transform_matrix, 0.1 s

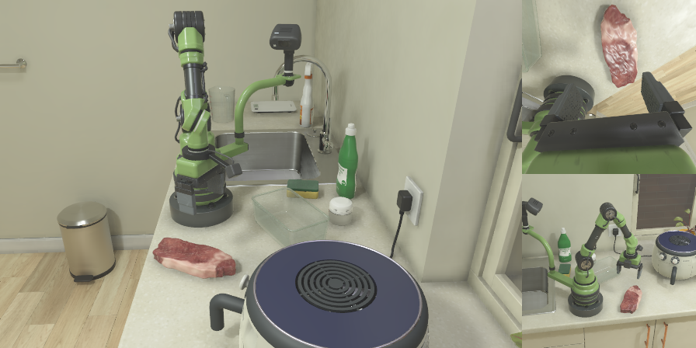R 176 -139 164, 0 1 -100, 24 -97 -1, 94. Camera 832 -670 611, -61 67 -42, 74 67 0
matrix: 0.972 0.236 -0.004 0.176 0.236 -0.972 0.013 -0.139 -0.001 -0.014 -1.000 0.164; gripper: 0.094

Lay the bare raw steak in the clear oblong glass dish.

matrix: 0.966 0.260 -0.004 0.146 0.260 -0.966 -0.001 -0.172 -0.004 0.000 -1.000 0.123
